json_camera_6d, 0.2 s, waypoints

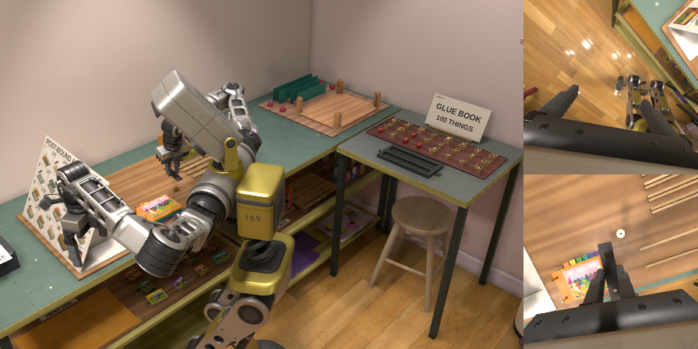R -329 -13 1950, -11 73 67, 80 -34 50, 22. L -429 181 1320, 1 84 54, 26 -52 81, 110. Base. Camera 1185, -1 -84 -54
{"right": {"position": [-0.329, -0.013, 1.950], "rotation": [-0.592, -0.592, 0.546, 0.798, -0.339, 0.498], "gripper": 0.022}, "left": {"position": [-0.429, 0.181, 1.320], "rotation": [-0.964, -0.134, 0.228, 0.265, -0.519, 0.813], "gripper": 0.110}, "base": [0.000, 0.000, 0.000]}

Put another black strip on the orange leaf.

{"right": {"position": [-0.362, 0.022, 1.922], "rotation": [-0.624, -0.577, 0.528, 0.772, -0.347, 0.533], "gripper": 0.016}, "left": {"position": [-0.429, 0.181, 1.320], "rotation": [-0.964, -0.134, 0.228, 0.264, -0.520, 0.812], "gripper": 0.110}, "base": [0.000, 0.000, 0.000]}
